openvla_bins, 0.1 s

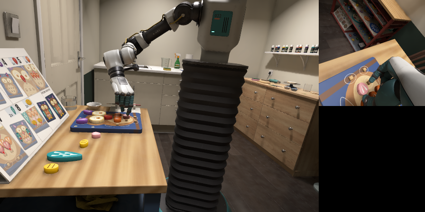R -140 19 780, -10 95 28, 59 29 -75, 17, tips 15 24 124, 15 68 126, 7 45 63, -10 43 56, -22 42 51. Base. Camera 305, 9 -95 -28

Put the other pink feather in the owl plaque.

124 129 118 125 149 134 45 128 129 128 128 129 128 128 128 130 128 127 130 128 128 129 128 128 128
